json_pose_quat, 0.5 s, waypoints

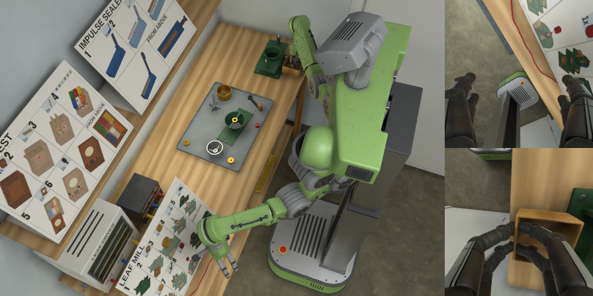R 295 -559 49, -11 -2 -99, 99 5 -11, 0, tips 19 -9 146, 18 4 145, -18 0 142, -18 -13 148. L 310 451 148, 0 0 -100, 82 -58 0, 126, tips 18 74 147, 18 -74 147, -18 -74 147, -18 74 147. Base. Camera 40 807 1580, 25 -46 -85, -93 -36 -8
{"right": {"position": [0.295, -0.559, 0.049], "rotation": [0.033, -0.687, -0.725, 0.043], "gripper": 0.000, "thumb": [0.019, -0.009, 0.146], "index": [0.018, 0.004, 0.145], "middle": [-0.018, 0.000, 0.142], "ring": [-0.018, -0.013, 0.148]}, "left": {"position": [0.310, 0.451, 0.148], "rotation": [0.001, 0.888, 0.460, -0.001], "gripper": 0.126, "thumb": [0.018, 0.074, 0.147], "index": [0.018, -0.074, 0.147], "middle": [-0.018, -0.074, 0.147], "ring": [-0.018, 0.074, 0.147]}, "base": [0.000, 0.000, 0.000]}

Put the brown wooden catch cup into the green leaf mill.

{"right": {"position": [0.331, -0.561, 0.048], "rotation": [0.035, -0.686, -0.725, 0.044], "thumb": [0.018, 0.016, 0.132], "index": [0.018, -0.027, 0.123], "middle": [-0.018, -0.026, 0.124], "ring": [-0.018, 0.025, 0.124]}, "left": {"rotation": [0.001, 0.888, 0.461, 0.000]}}
